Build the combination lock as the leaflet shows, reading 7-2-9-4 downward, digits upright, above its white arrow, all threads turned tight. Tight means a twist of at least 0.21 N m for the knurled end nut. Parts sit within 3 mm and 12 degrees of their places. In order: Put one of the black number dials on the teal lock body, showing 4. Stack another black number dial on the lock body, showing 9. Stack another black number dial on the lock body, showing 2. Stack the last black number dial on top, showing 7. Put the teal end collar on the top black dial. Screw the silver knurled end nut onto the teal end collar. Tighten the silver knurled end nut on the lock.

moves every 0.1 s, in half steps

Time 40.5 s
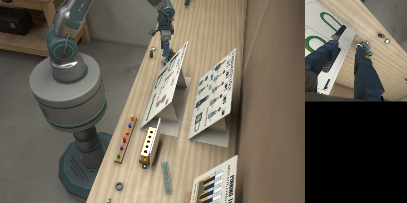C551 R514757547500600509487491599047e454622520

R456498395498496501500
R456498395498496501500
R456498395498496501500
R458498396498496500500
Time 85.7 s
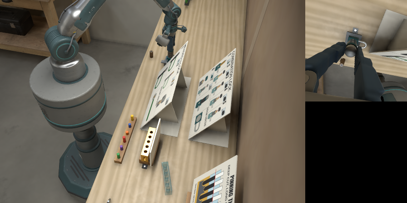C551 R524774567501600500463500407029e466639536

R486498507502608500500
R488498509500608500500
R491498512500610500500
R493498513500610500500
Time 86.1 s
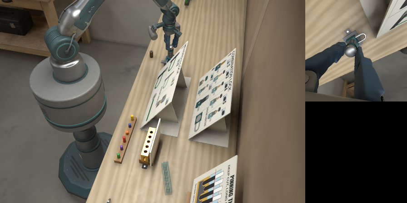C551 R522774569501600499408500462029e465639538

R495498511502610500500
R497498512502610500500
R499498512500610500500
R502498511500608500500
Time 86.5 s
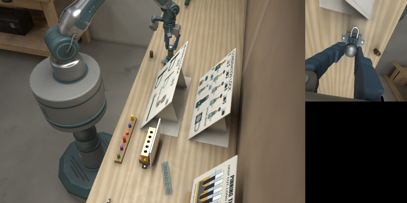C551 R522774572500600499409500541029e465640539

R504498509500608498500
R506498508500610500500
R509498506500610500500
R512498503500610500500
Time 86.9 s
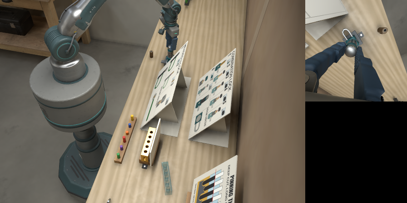C551 R524774574499600499466500594029e466641540

R510498500500610500500
R511498498500610500500
R510498494498610500500
R510498492498610500500
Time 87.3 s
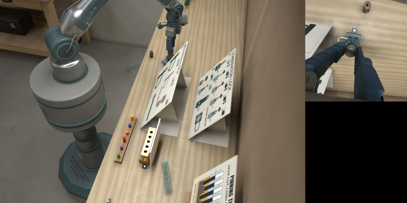C551 R527774574499600500545500589029e468643539

R507498489498610500500
R505498489498610500500
R503498486498610500500
R501498486500610502500
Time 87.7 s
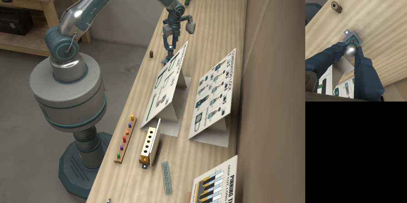C551 R529774572500600501596500529029e468643538

R497498485500610502500
R495498487498606501500
R493498488500590502500
R494498492500570502510
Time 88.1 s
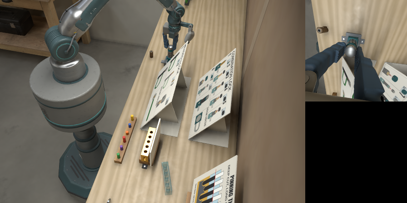C551 R529774569500600501590500456029e468642537

R495498495500540502500
R496498499500514502500
R496498499500502500500
R498498500500496500500
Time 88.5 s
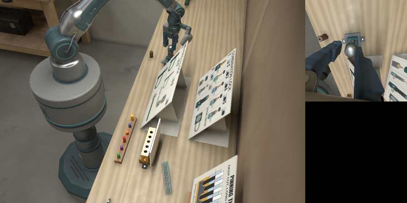C551 R528774568500600501580501440039e468642536

R501496502500472500500
R505496505500444500500
R504496509500418500500
R501498513500400500500
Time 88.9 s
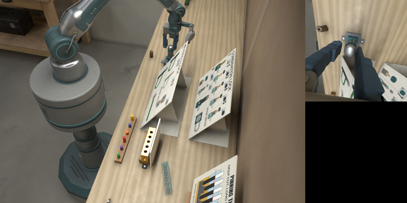C551 R529774569499600500596501473039e469643537

R498496516500392498500
R494496517500390498500
R491496514500390500500
R489498514500390500500
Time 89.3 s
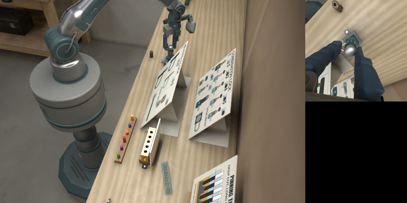C551 R529774573499600500586501551039e468643539

R487498511502392500500
R484498509502392500500
R483498504500390500500
R481498502500390500500
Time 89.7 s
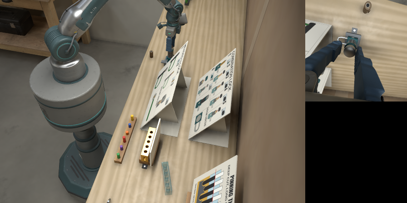C551 R526774575499600499523501597039e467643540

R482496500500390500500
R482496496502392500500
R483498492502392500500
R486498489500390500500
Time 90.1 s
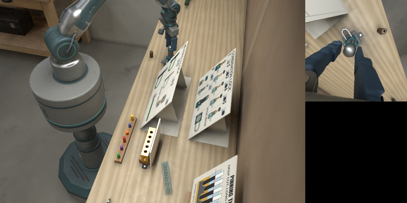C551 R523774574500600500446500584039e466641540

R487498487500390500500
R489496485500390500500
R493496484500390500500
R496498483500390500500
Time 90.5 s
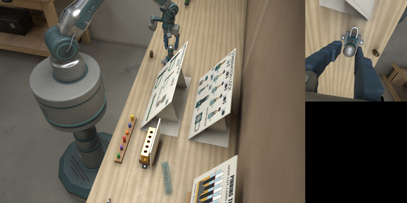C551 R521774571500600500402500518039e465639539

R500498484500392500500
R502498484500392500500
R506498485500390500500
R508498485500390500500
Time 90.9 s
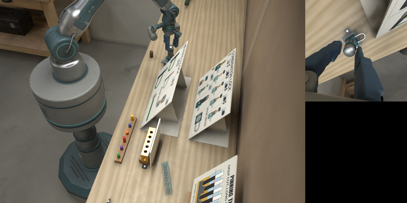C551 R522774568500600500419500442039e465638537

R511498488500390498500
R512498493500394498500
R512498494499408498500
R509498496498430500500
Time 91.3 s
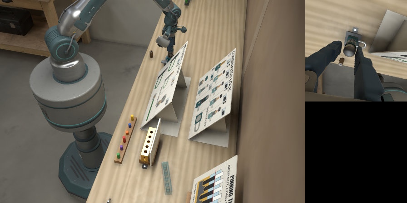C551 R525774566500600501481501402039e467639536

R504496499500460500500
hold
hold
hold
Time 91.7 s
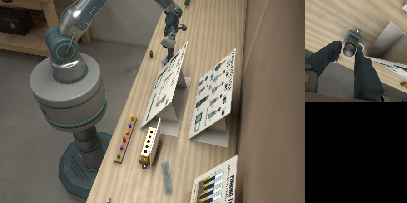C551 R525774566500600501499501400039e467640535

R495498503498500500500
R495498505498500500478
hold
hold
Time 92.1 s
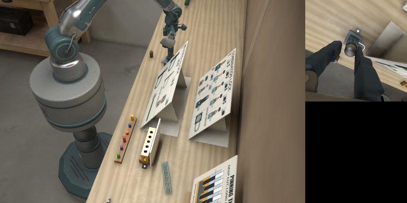C551 R525774567500600500499500400037e467640536

R498496500
hold
hold
R498496500500504500500
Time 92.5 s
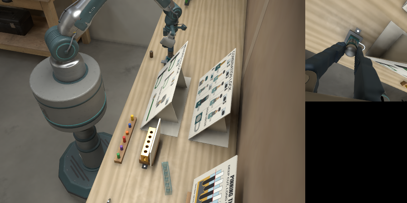C551 R525774567500600500498500400029e467640536

R494496499500526500500
R492496500500554500500
R487496503500582500500
R487496505500600500500
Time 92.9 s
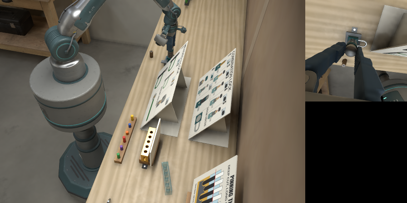C551 R524774568500600499454500411029e466639536

R486496507500608500500
R488496507500610500500
R489496510500610500500
R491496510502610500500
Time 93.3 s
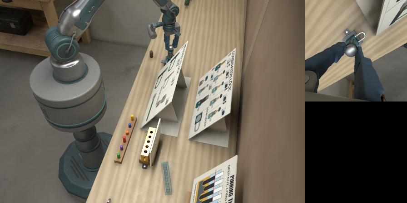C551 R522774570500600499404500471029e465639538

R495496513501610502500
R497496514501610502500
R499498512500608500500
R501498513500608500500
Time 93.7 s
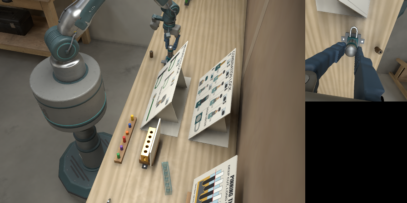C551 R522774572500600499413500549029e465640539

R504498511500610500500
R506498510502610500500
R509498506502610500500
R509498504502610500500
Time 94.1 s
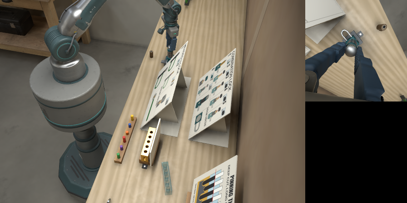C551 R524774574499600500476500597028e466641540

R510498500500610500500
R511498498500610498500
R510498494500610498500
R510498492500610500500
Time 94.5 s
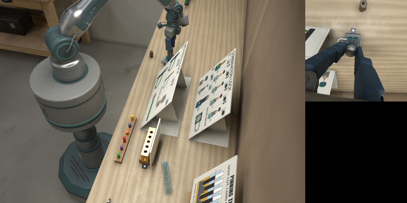C551 R527774574500600501554499584029e467642539

R509498490498610501500
R507498489498610501500
R503498488498610500500
R499498485498610500500
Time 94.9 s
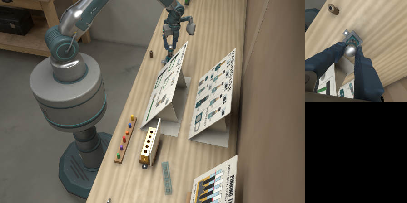C551 R529774571501600501598499519028e468643538

R497498485498608501500
R495498487500606502500
R493498488500592502500
R492496492500572502510
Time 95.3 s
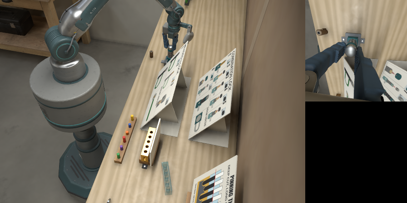C551 R528774569501600501587500450028e468642537

R495496497498540501500
R496496499
R496496501500502500500
R498498500502496500500
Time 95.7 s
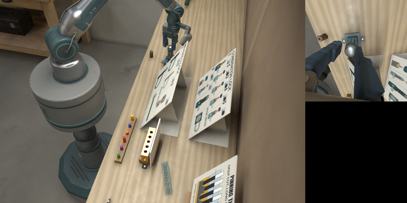C551 R528774568501600500580499440039e468641537

R501496502500472500500
R505496505500444500500
R506496512500418500500
R503498513500400500500
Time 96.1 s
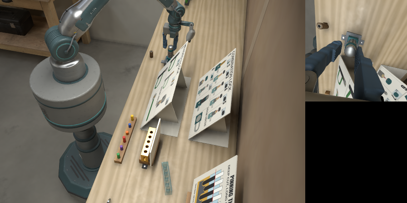C551 R529774570500600500598500482039e469642537

R498498516500392500500
R494496515500390498500
R491496514500390498500
R487496513500390500500
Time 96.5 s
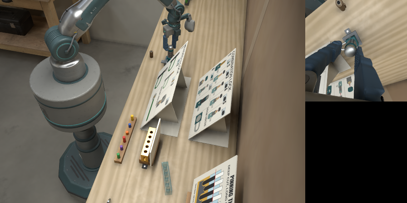C551 R529774573500600500581500559039e468643539

R485498511500392500500
R486498509502392500500
R483498504502390500500
R483496502500390500500
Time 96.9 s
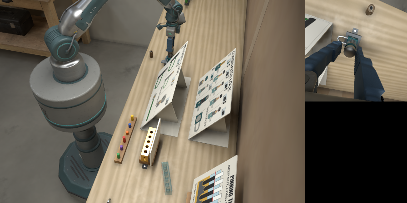C551 R526774575500600500513500599039e467642540

R482496500500390500500
R481498495500390500500
R481498492500392500500
R484498490500392500500
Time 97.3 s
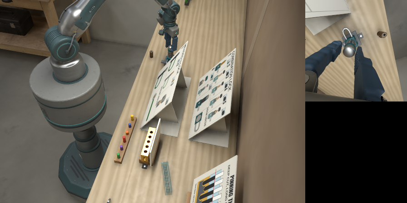C551 R522774574500600500437500578039e465641540

R489498487500390500500
R491498486500390500500
R494496482500390500500
R496496483500390500500
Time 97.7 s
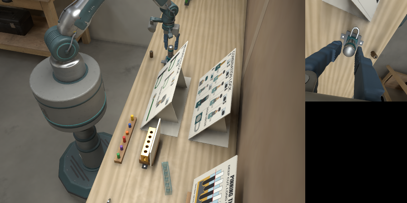C551 R521774571500600500400500508039e465639539

R500498484500392500500
R502500484500392500500
R506498485498390500500
R508496485498390500500
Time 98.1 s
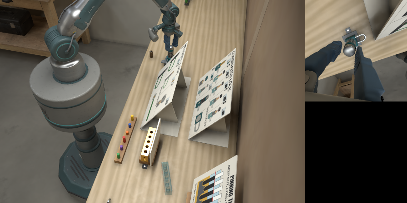C551 R522774568500600499425500434039e465639537

R511498488500390500500
R512498491500394500500
R512498494500408498500
R507496497500430498500
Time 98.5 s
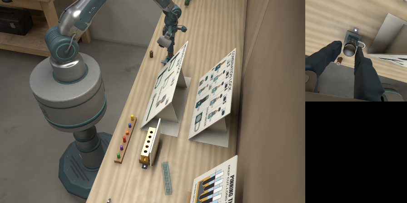C551 R525774566500600500488500401039e467639536

R502496499500460500500
hold
hold
R498498500
hold
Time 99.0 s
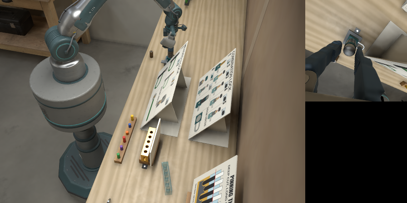C551 R525774566500600500499500400039e467640536

R497498503
R499498506500500498479
hold
R498496501500500500500
